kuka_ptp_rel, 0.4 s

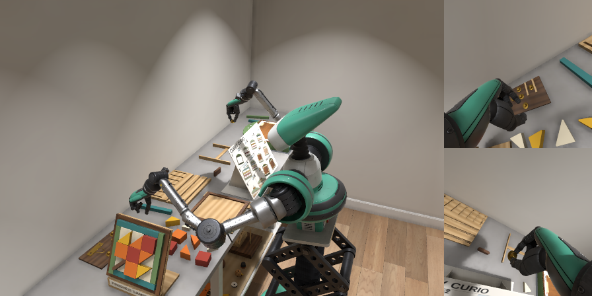R joints 75 58 -19 94 57 -106 21, 531 -417 347, 0 0 -100, 98 -19 0, 2, tips 16 34 124, 16 58 125, 6 44 67, -10 42 60, -22 41 54. L joints 67 38 -41 81 40 -80 32, 667 271 140, -1 -1 -100, -99 -14 1, 13, tips 15 -27 125, 15 -67 126, 6 -43 74, -10 -40 66, -21 -39 59. Torso joints 221. Base. Camera -211 1343 1089, 38 -82 -43, -91 -42 0

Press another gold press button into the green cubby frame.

R: PTP_REL {A1 0.02, A2 -0.04, A3 -0.05, A4 -0.07, A5 -0.04, A6 0.02, A7 -0.03}
R: GRIP(0.0)
L: PTP_REL {A1 2.08, A2 -5.05, A3 -1.43, A4 -11.87, A5 -6.24, A6 2.81, A7 5.45}
L: GRIP(13.0)
